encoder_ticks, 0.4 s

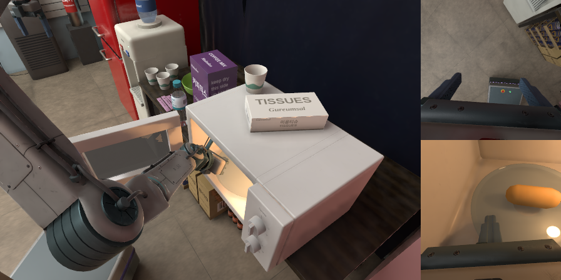R joints -28 45 88 -9 -26 71, 395 -634 747, 65 -38 -66, -50 -87 1, 0. L joints 48 0 67 0 -115 0, 724 240 1009, 0 0 -100, 0 -100 0, 110. Torso joints 840. Camera -179 -728 1393, 71 17 -69, 22 -98 -2
1730,2563,3048,1947,1751,2861,0,2595,2048,2816,2048,734,2048,110,840

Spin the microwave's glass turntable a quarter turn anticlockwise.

1714,2562,3055,1919,1735,2913,0,2596,2048,2815,2047,734,2048,110,840
